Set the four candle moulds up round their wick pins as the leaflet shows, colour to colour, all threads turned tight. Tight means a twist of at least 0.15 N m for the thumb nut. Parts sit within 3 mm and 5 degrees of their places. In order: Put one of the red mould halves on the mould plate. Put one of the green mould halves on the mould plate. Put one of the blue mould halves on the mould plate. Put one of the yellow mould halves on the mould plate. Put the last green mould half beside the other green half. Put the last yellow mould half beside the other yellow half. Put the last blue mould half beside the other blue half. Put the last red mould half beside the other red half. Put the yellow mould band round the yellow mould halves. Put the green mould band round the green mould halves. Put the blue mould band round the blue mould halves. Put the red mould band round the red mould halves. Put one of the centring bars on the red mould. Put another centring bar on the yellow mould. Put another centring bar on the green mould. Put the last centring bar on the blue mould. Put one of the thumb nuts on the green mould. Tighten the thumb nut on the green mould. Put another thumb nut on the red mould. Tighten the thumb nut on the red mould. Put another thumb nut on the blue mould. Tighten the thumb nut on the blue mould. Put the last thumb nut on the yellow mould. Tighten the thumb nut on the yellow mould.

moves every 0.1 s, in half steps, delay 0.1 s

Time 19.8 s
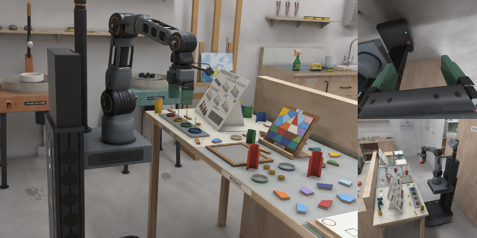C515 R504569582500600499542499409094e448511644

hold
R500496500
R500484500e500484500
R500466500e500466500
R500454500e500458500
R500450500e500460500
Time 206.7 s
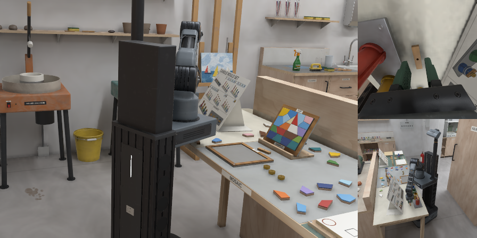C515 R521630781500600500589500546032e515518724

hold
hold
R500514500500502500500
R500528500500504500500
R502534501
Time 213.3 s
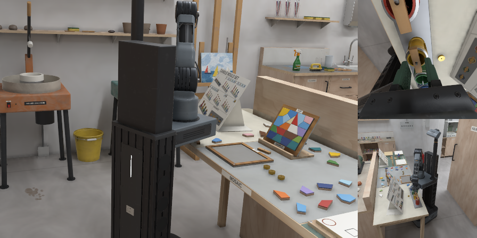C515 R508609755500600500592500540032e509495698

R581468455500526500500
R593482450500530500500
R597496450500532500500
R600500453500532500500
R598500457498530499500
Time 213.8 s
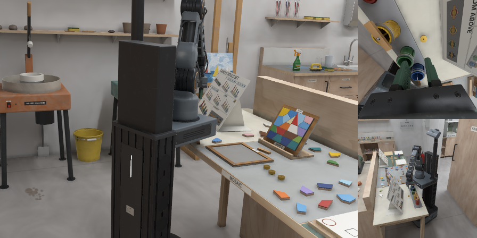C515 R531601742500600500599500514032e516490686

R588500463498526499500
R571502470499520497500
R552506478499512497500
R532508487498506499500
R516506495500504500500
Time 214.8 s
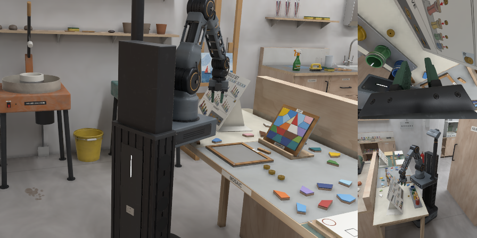C515 R554602732500600500600500491032e523491684

B492500476
B487500460
R501500498 B482501448
B479501438
B476502432
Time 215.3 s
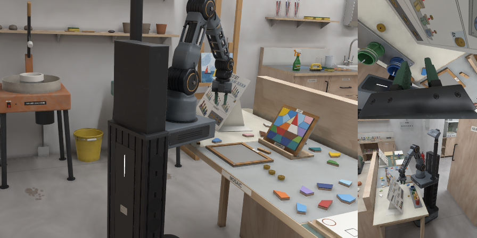C515 R559602722500600500598500480032e523491677

B475502429
B475502430
B477502434
B479501441
B482501451
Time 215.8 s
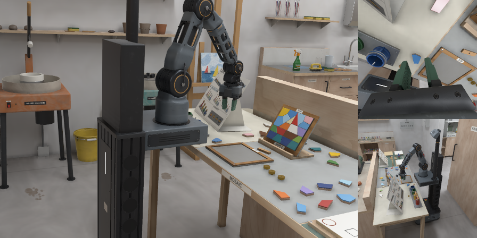C515 R565602695500600500589500455032e519491661

B486501462
B491500475
B495500491
R501500503 B491500504
B477500512
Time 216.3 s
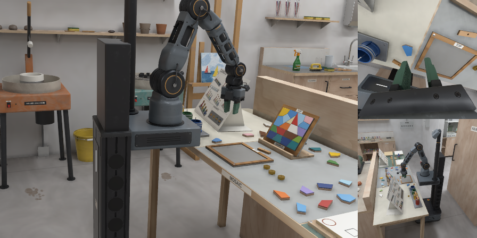C515 R565602681500600500583500444032e515491654

B462500519
B452499524
B449499526
R500500500 B451499523
B459499518
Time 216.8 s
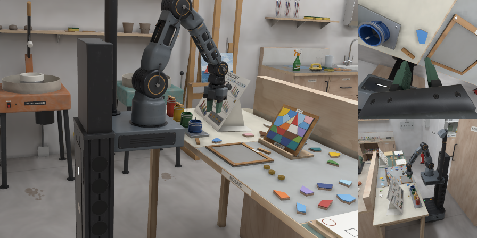C515 R543602681500600500587500450032e495491650

B474500512
B489500504
hold
hold
hold
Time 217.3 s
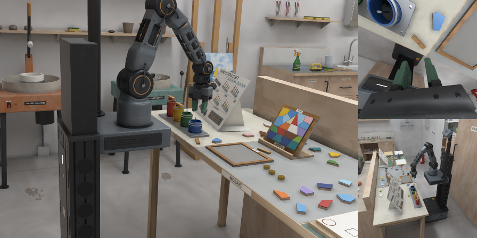C515 R529602679500600500589500454032e482491646

hold
hold
R501514498500492500500
R502530496500484500500
R503546495500476500500
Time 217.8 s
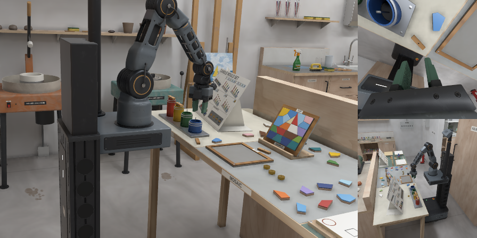C515 R530603679500600500590500456032e483491646

R504556493500466500500
R503566495500458500500
R501570498500454500500
R500566500501456498500
R499558502501464498500
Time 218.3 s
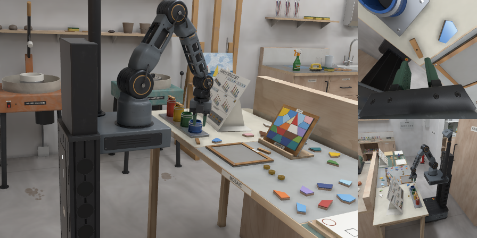C515 R530620677499600500599501489032e495497654

R498544499500474500500
R498532499500482500500
R500516500
R500504500500498500500
hold
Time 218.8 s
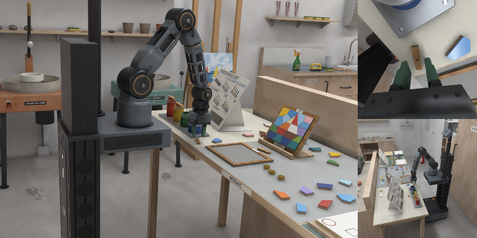C515 R530631678500600500599500511032e502504659

hold
R500514500500504500500
R497528501500506500500
R499534502
R499530502500502500468
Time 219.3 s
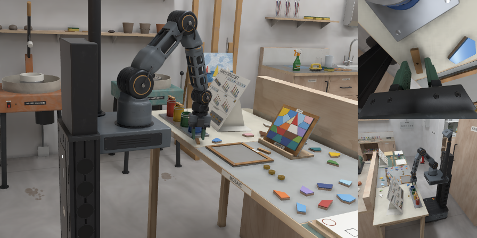C515 R530635678500600500600500509032e504506660

R500516500
hold
R500500500
hold
hold
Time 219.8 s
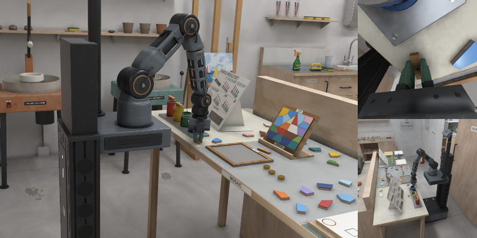C515 R530638678500600500600500508015e506509662

hold
hold
R501484498
R501466498
R499454506500498500500
R496446520500494500500
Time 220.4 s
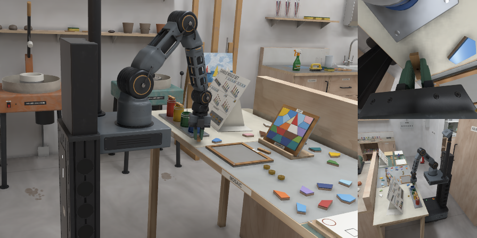C515 R530633678500600500600500508015e504506660

R493436544500490500500
R489430562500488500500
R490434578500484500500
R488442591502482501500
R487460602502482501500
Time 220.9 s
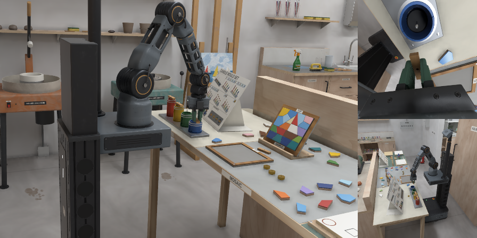C515 R528617691501600500598500518015e492498659

R487478609500482500500
R488488612499482502500
R488488607502482501500
R489490596502486501500
R492496582502488501500
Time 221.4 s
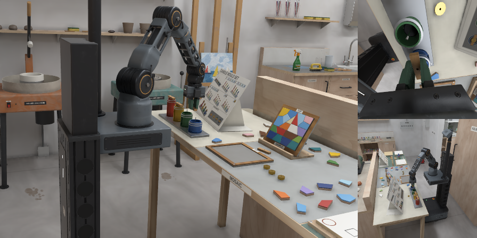C515 R524609720500600499594500535015e488502670

R495506556
R497514535501496498500
R499510515
hold
hold
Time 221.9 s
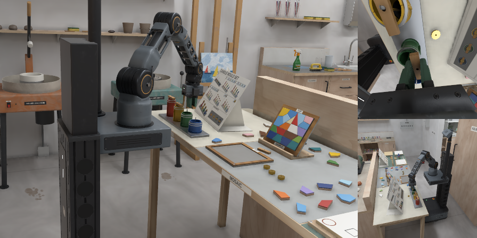C515 R523610735500600500591500541015e489508678

hold
hold
R496502498
R491502495
R489500494
R491500495
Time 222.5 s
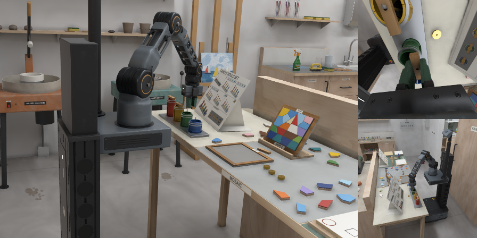C515 R522611734500600500591500541015e488508678

R491502495
R489502494
R489502494498500499500
R490500497
R490500497
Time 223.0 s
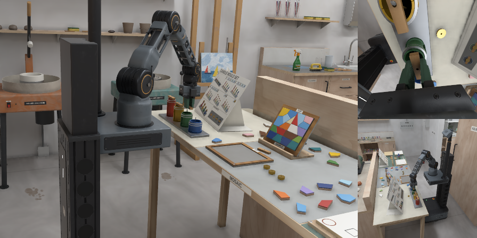C515 R519611733501600499591500541015e487507677

R493504496
R496508498
R500512500
R500512500
R501510498
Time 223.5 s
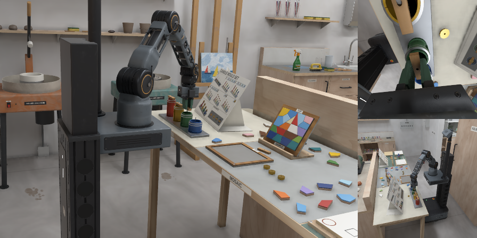C515 R518613732501600499591500541015e486507678

R500510500
R500512500
R501512498
R501512498
R501510498
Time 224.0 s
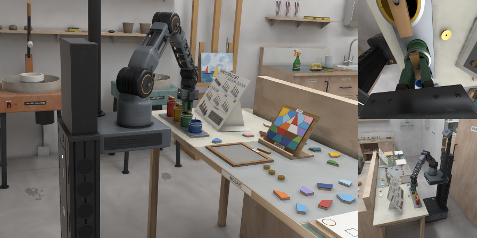C515 R518616732501600499591500541015e487508679

hold
hold
R500500500501500498511
hold
hold
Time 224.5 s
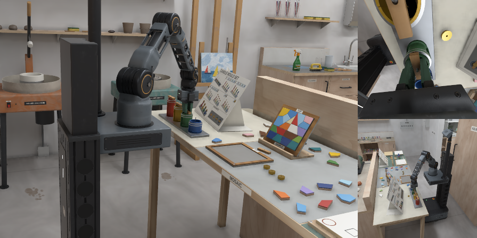C515 R518617732501600500591499541015e487509679

hold
R500498500
R500482500499500502500
R500466500498500504506
R518464483
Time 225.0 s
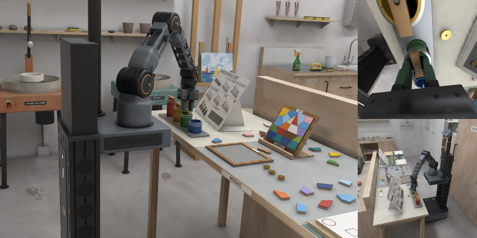C515 R518615732501600499591499541026e487508679

R539474462500498500500
R562486440500496500500
R578496426500494500500
R589502418500494500500
R589506418500492500500
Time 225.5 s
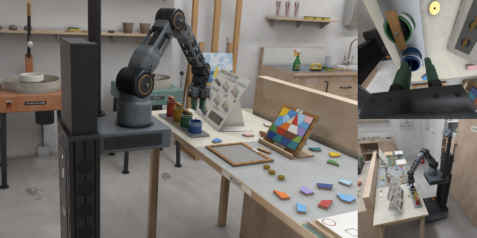C515 R533610718500600499590500544032e491504670

R590512421500492500500
R594516421500492500500
R594518421500492500500
R595520424500492500500
R595522424501492498500
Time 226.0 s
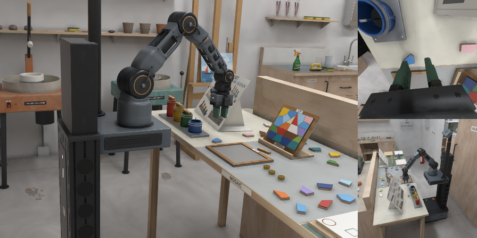C515 R556613698500600500587501550032e504507662

R595526424501490498500
R593528423500490500500
R591530424500492500500
R589532423499492497500
R588532420499492497500
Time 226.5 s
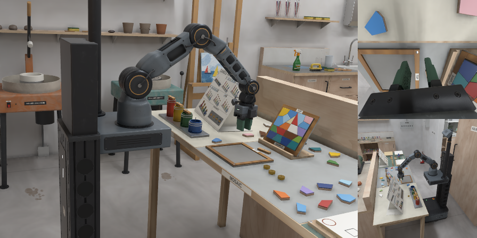C515 R584620674499600500582500558032e520518653

R581534425500494500500
R571534436500496500500
R550532454501496498500
R528530472
R514518487
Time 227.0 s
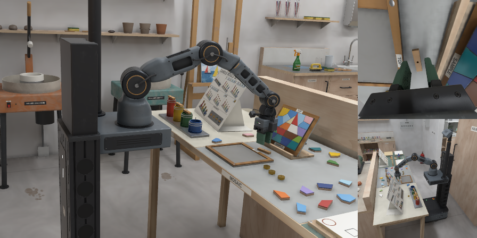C515 R601629657499600501579500562032e531533644

hold
R502500501
hold
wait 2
R499500502
hold
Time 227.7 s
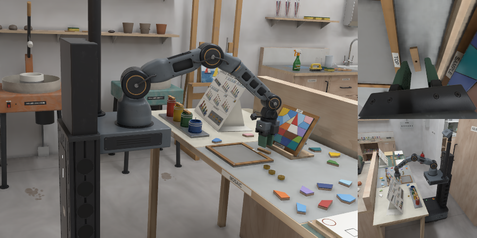C515 R603631656500600500579500562032e533536644

hold
hold
R496514498500502500500
R496528495500506500500
R497534496
R500528500
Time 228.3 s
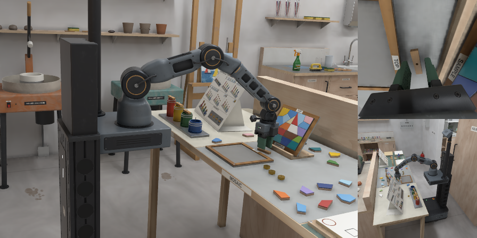C515 R602634656500600500580500560032e533537644

R500516500
hold
hold
R500500500500500500468
hold
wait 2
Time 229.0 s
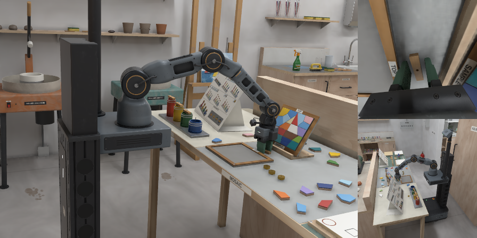C515 R602638656500600500580500560032e534539644

hold
hold
hold
hold
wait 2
R501482498
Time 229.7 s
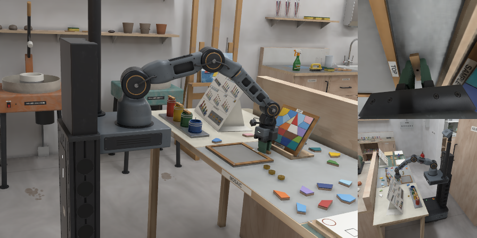C515 R602638656500600500580500560015e534539644

R501464498
R493460505
R479466518
R459468535499502502500
R441466548499506502500
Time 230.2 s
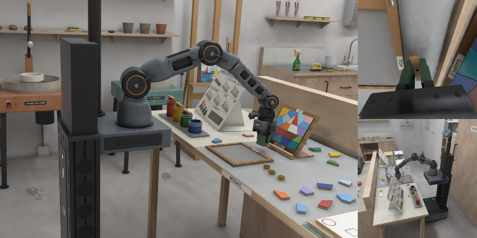C515 R600630657500600500580500560015e531533644

R423464559500508500500
R415464566500508500500
R412466567499508502500
R411468568499508502500
R412474571499508502500
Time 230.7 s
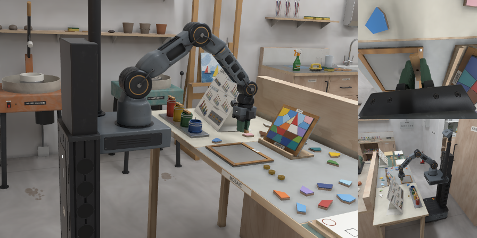C515 R577620675500600500584500554015e519516652

R411482573501510503500
R410486575502510501500
R409486574500510500500
R410486575500508500500
R414486572501508503500
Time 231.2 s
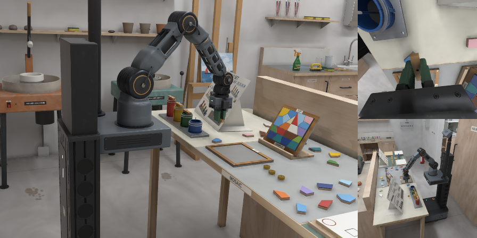C515 R552615696501600500589500546015e504506660

R420488564501508503500
R431494556
R451504542500502500500
R470510527500502500500
R486508513
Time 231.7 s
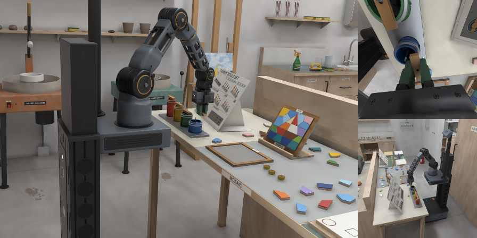C515 R535613710500600500591500542015e494503667

hold
hold
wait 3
R496500498
R491502495
R489502494
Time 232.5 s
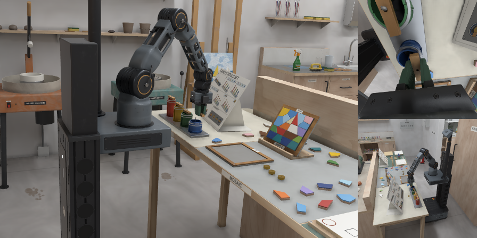C515 R533614712500600500591500541015e494504668

R489502494
R490502497
R490502497
R491502495
R489502494
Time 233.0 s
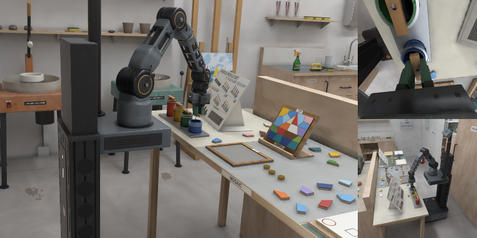C515 R530615711500600500591500542015e493503668

R489504494
R495506497
R498508499
R500510500
R500512500
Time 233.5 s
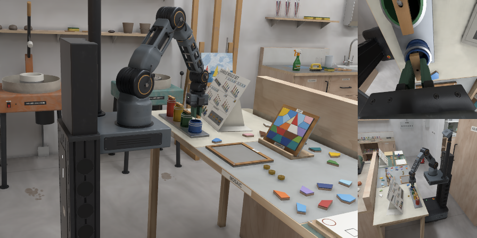C515 R528617710500600500591500541015e492503668

R500512500
R500510500
R500510500
R500512500
R500512500
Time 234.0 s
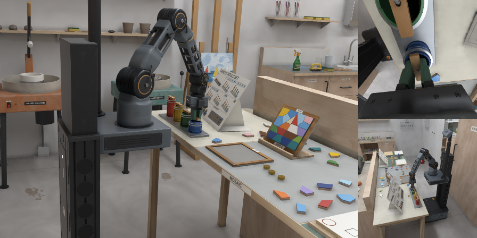C515 R528620710500600500591500542015e493504669

R500508500
hold
hold
R500502500500500500511
hold
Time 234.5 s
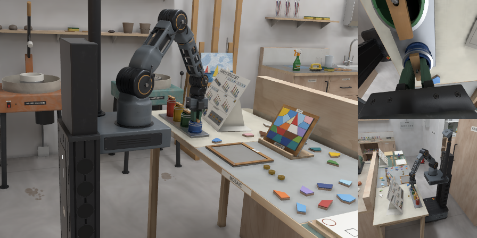C515 R528621710500600500591500542015e494505670

hold
hold
R500496500
R499478497
R501460503500496500515
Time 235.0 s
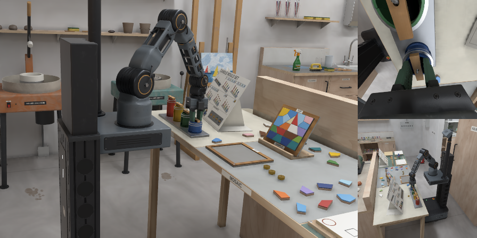C515 R528621710500600500591500542026e494505670

R507456529500486500500
R516462563500474500500
R532474594499458502500
R541490606499446502500
R533520604500444500500
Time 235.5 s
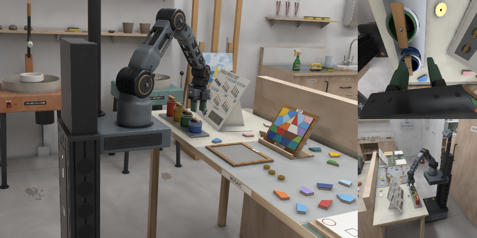C515 R532611722500600500581500559041e493506672

R517548595503446499500
R499570579503448499500
R488578557503456499500
R488566530500470500500
R494546511500482500500
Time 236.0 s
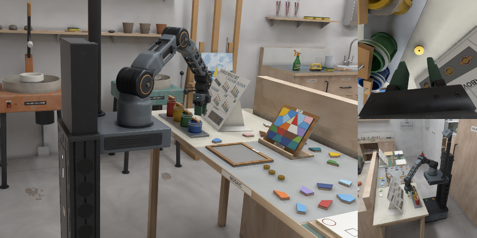C515 R535624745500600500543500590041e497525688

R499526502
R500508500503498499500
hold
hold
hold
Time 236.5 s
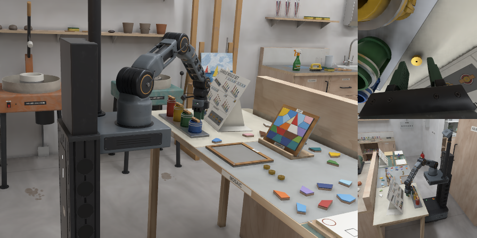C515 R534630747500600500535500594041e498530690

hold
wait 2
R499514497
R497530496
R496534498
R500528500
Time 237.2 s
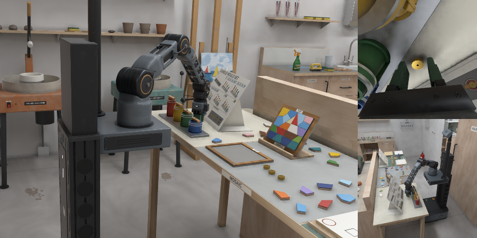C515 R534634746500600500536500593041e499531691

R500518500
R500520500500500500472
hold
hold
hold
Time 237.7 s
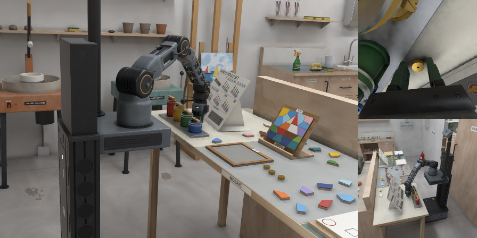C515 R534635746499600499536501593039e499533692

hold
hold
R499516502
hold
hold
